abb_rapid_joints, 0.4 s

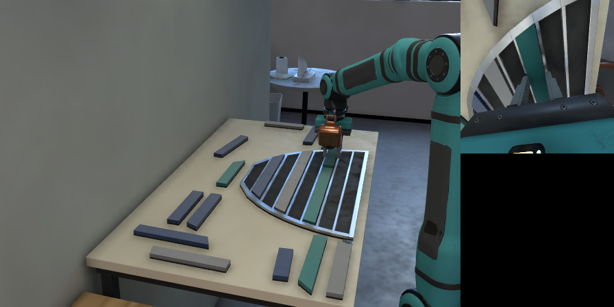R joints 48 0 113 0 67 -146, 446 -426 835, 0 0 -100, -99 -14 0, 32. Camera 70 1096 1449, 41 -84 -37, -90 -44 -1
MoveAbsJ [47.9,0.4,112.7,-0.1,66.8,-145.9], vmax, fine, tool0;
g_MoveTo 31.9;

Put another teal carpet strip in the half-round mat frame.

MoveAbsJ [47.8,0.6,113.0,-0.1,66.3,-145.9], vmax, fine, tool0;
g_MoveTo 22.3;
